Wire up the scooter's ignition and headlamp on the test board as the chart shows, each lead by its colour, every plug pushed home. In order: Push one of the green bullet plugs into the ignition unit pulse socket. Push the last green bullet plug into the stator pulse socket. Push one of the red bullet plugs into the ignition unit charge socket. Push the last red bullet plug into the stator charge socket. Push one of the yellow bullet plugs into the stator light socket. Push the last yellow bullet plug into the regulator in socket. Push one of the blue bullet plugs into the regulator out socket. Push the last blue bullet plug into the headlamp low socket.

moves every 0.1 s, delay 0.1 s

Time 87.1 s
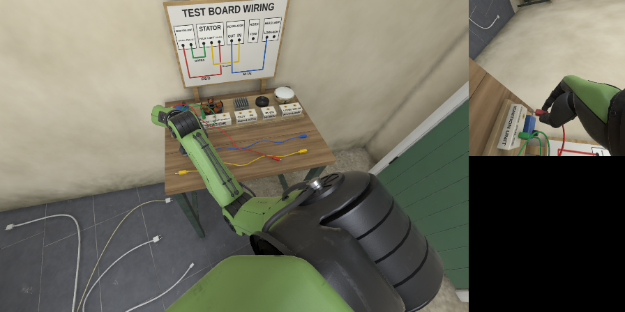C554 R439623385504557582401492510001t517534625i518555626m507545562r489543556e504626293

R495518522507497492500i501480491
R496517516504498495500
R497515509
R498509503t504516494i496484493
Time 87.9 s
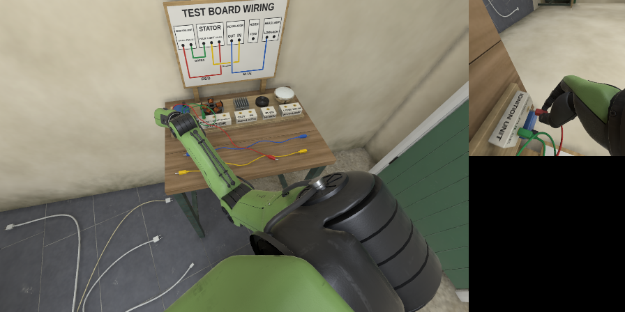C554 R437630392506550586400500507002t518534625i516556626m507545562r489543556e503624297

hold
hold
Rt499509497i501490496
Rm500500501
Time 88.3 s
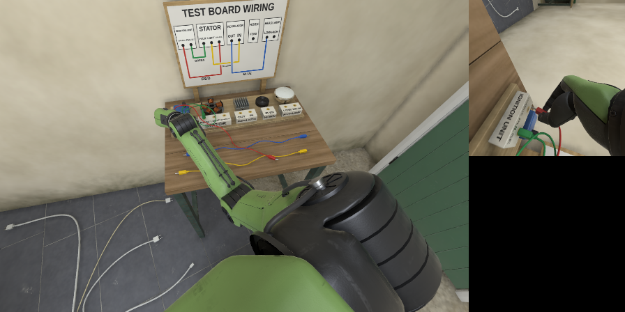C554 R437630392506550586400500507001t519534625i516557626m507545562r489543556e503624297

Ri502491497r500500501
Ri501492497
Rt499509498m500500501
Rt499508498
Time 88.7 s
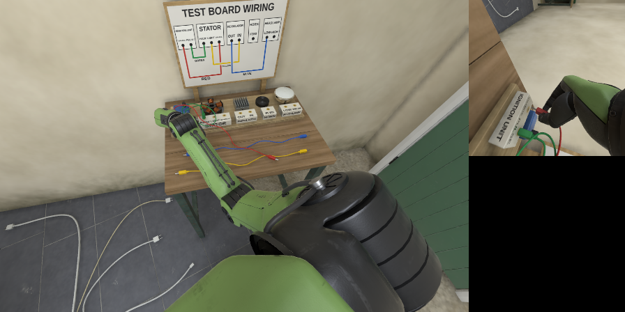C554 R437630392506550586400500507001t518534625i516557626m507545563r489543556e503624297

Rr501500501
hold
R500501501500500499500
R501501501499498494500
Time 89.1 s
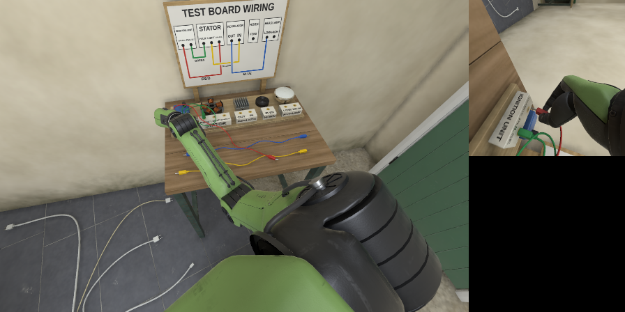C554 R437630392506550586400500507002t517534625i516557626m507545564r490543557e503624297

R502502501499497491500
R501502500500498493500
R501504500500499497500t499508498m500499501
R500503500
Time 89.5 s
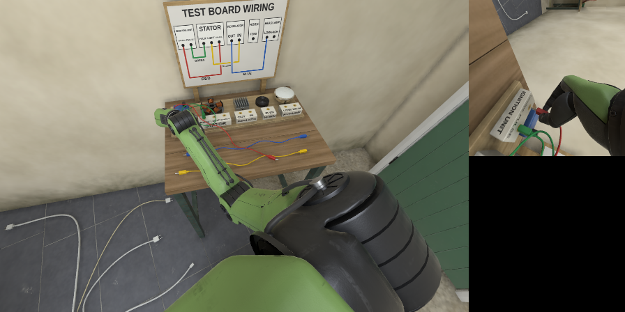C554 R438630392508550586400509504002t517534625i516557626m507545564r490543557e502623298

R500504500
R499505500
R499506500
R499506500
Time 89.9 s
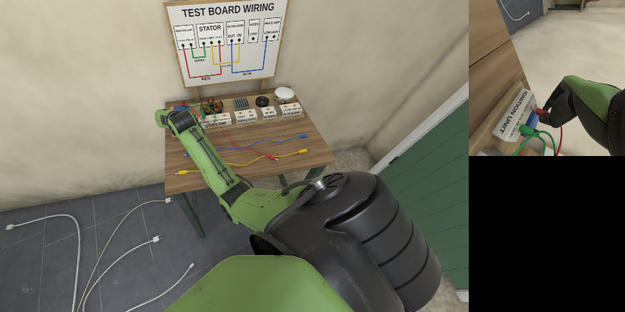C554 R438631392508550586401509504001t516534625i516557626m507544565r490543557e502623298

R500507500
R500507500t501509497
Rt503510497i502490497
Rt503512496i502488496m500501499r500500499
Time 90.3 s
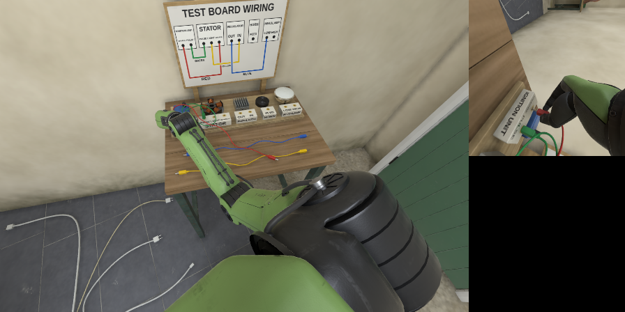C554 R438632393508550586400509504001t514534625i516557626m507544565r490543557e502624298

Rt503513496i502486495
Rt504514496i503485495m500501498
Rt504515495i503483494
hold
hold
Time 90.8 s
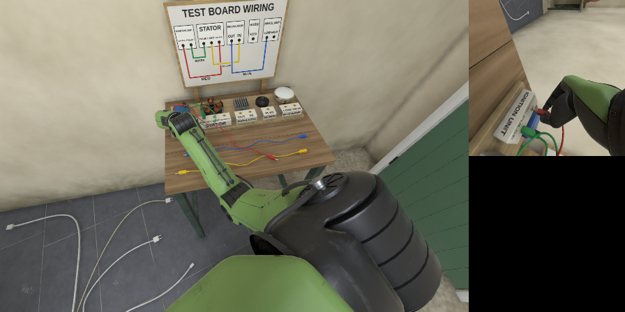C554 R438632393508550586400509504001t514535624i516557626m507545563r490543556e502624298

R500502500t504518493i503481492
R500498500t505519493i504480492
R500496501t504519493
R499495501t503516495i501482493r499500499
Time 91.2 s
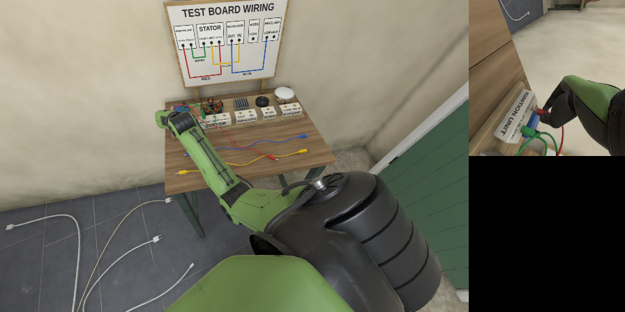C554 R438631392508550586401509504000t516536624i524555626m507545563r490543556e502623298

R499496501t505510497i491488495
Rt507506498i491491496
Ri498490496
Rt505511497i500491497
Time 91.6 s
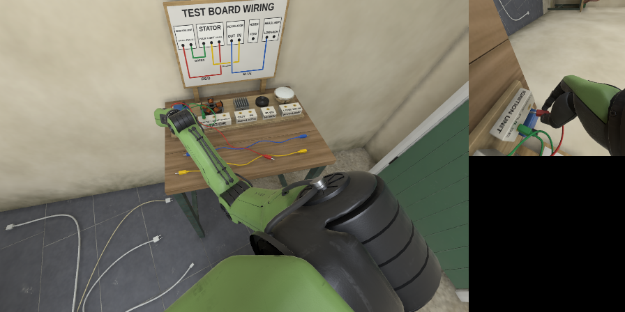C554 R438630392508550586401509504002t516534625i517555626m507545563r489543556e502623298

R500501500
hold
Rt500510497
hold
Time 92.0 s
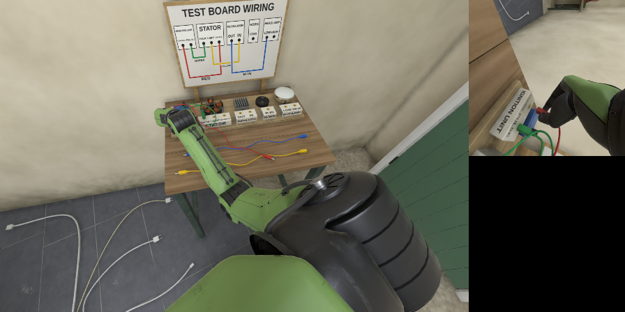C554 R438630392508550586401509504001t518535625i516557626m507545563r489543555e502623298

hold
R500502500500499498500
R500503499500499497500
R499504499500499498500
